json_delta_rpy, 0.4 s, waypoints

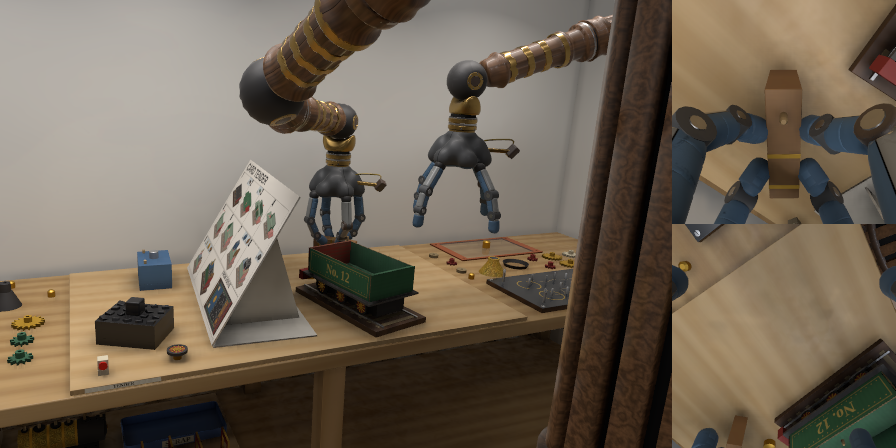R 567 -121 197, 0 0 -100, -24 97 0, 195, tips 0 -107 179, 107 0 179, 0 107 179, -107 0 179. L 794 61 92, 0 0 -100, -100 0 0, 37, tips 0 29 178, 29 -1 178, 1 -28 178, -28 1 178. Base. Camera -449 611 479, 88 -39 -25, -40 -92 5

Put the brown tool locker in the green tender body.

{"right": {"position": {"x": -0.4, "y": 0.5, "z": 0.3}, "thumb": {"thumb_x": 0.0, "thumb_y": -0.4, "thumb_z": -0.3}, "index": {"index_x": -0.5, "index_y": -0.2, "index_z": 0.1}, "middle": {"middle_x": 0.1, "middle_y": 0.1, "middle_z": 0.0}, "ring": {"ring_x": 0.3, "ring_y": 0.1, "ring_z": -0.2}}, "left": {"position": {"x": -67.3, "y": 26.0, "z": 88.7}, "rotation": {"roll": 0.2, "pitch": 0.1, "yaw": 27.6}, "grip": 0.12, "thumb": {"thumb_x": 0.0, "thumb_y": -8.7, "thumb_z": -4.0}, "index": {"index_x": -12.1, "index_y": 5.1, "index_z": -5.1}, "middle": {"middle_x": -5.0, "middle_y": 14.1, "middle_z": -6.1}, "ring": {"ring_x": 13.0, "ring_y": -6.0, "ring_z": -6.0}}}
